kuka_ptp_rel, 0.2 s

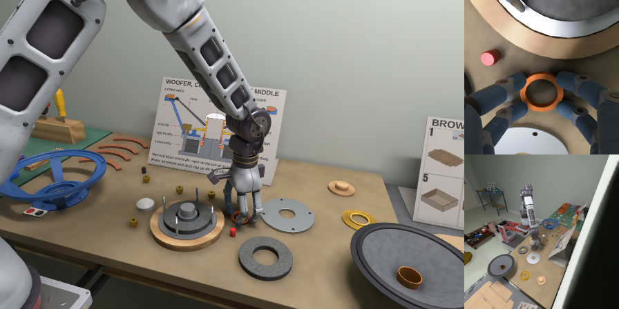R joints 41 33 110 0 37 -80, 703 -339 16, 0 0 -100, 77 63 0, 31, tips 18 -24 146, 18 24 146, -18 25 147, -18 -24 146. Torso joints 330. Base. Camera 108 -455 488, 87 21 -45, 26 -96 5

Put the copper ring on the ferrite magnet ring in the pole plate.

GRIP(9.0)
SET_thumb({thumb_x -0.2, thumb_y 21.4, thumb_z -12.4})
SET_index({index_x 0.0, index_y -28.9, index_z -21.3})
SET_middle({middle_x 0.0, middle_y -30.0, middle_z -21.9})
SET_ring({ring_x 0.0, ring_y 29.5, ring_z -21.3})
